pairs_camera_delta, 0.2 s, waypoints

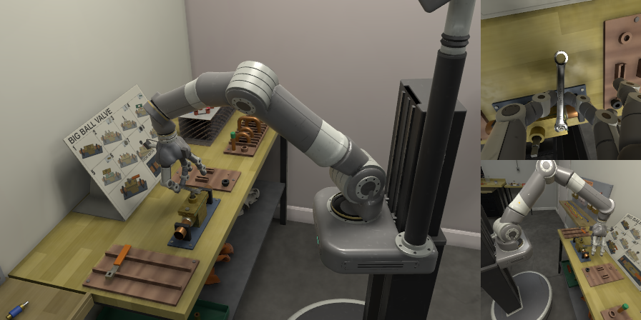R -199 79 1516, 13 82 55, 51 -53 68, 7, tips 0 -17 175, 30 95 176, 0 13 177, -30 94 176. Base. Camera 932, -4 -85 -52

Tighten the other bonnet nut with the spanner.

position x=+5 y=-4 z=+8 rotation rx=+0.6 ry=+6.5 rz=+3.7 grip=-7 thumb thumb_x=+0 thumb_y=+12 thumb_z=-5 index index_x=+0 index_y=+0 index_z=+0 middle middle_x=+0 middle_y=-16 middle_z=-7 ring ring_x=+0 ring_y=+0 ring_z=+0 | base forward=+0 left=+0 turn_left=+0.0
